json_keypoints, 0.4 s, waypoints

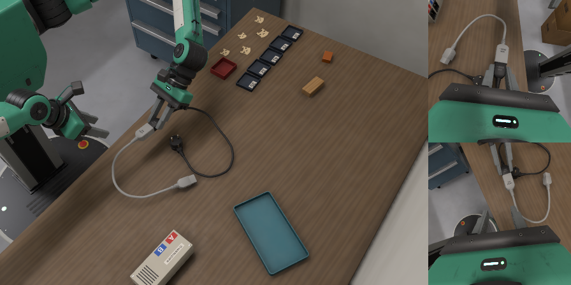R 437 90 162, 12 56 -82, 98 -21 0, 50. L 498 227 95, -5 -72 -69, -100 7 0, 25. Camera 1114 -191 1011, -40 42 -82, 76 65 -4
{"right": {"points": [422.7, 22.3, 259.8, 402.9, 97.2, 161.8, 471.1, 82.9, 161.8]}, "left": {"points": [503.9, 313.7, 178.1, 475.7, 228.8, 95.0, 520.4, 225.9, 94.9]}}

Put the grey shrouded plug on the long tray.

{"right": {"points": [422.5, 21.7, 260.9, 402.6, 96.6, 162.9, 470.9, 82.3, 162.9]}, "left": {"points": [586.3, 393.8, 189.2, 608.0, 309.4, 106.1, 626.7, 316.7, 106.0]}}
